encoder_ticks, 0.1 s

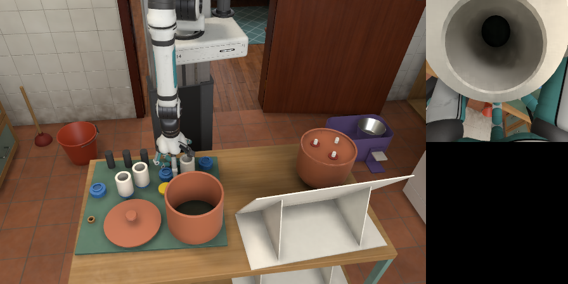R joints 22 49 129 -4 1 96, 380 -126 8, 0 0 -100, -41 -91 0, 27, tips 0 -22 132, 113 -36 129, 13 17 132, -13 17 132, -113 -37 129. Torso joints 855. Base. Camera 1265 -246 922, -71 21 -67, 28 96 1
2293,2607,3520,2005,2061,3144,27,0,-22,132,113,-36,129,13,17,132,-13,17,132,-113,-37,129,855,0,0,2048

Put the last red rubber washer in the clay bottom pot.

2293,2608,3520,2027,2061,3123,23,0,-19,130,106,-34,135,11,15,131,-12,16,130,-106,-35,135,855,0,0,2048
